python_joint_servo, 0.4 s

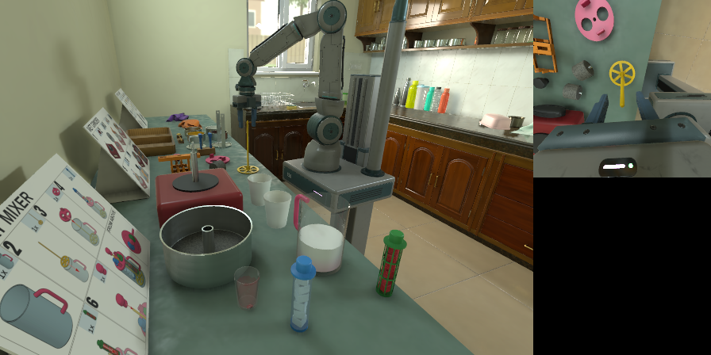R joints 14 -5 -27 128 -3 56 44, 296 -218 209, 0 0 -100, -99 -10 0, 50. Torso joints 505. Base. Camera 769 861 447, -43 -82 -38, -89 46 1
arm.servo_j([0.245, -0.083, -0.476, 2.239, -0.048, 0.976, 0.774])
arm.gripper.move(0.050)
torso.move(0.505)
base.move(0.000, 0.000, 0.000)

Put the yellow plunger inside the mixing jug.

arm.servo_j([0.246, -0.067, -0.480, 2.259, -0.041, 0.937, 0.766])
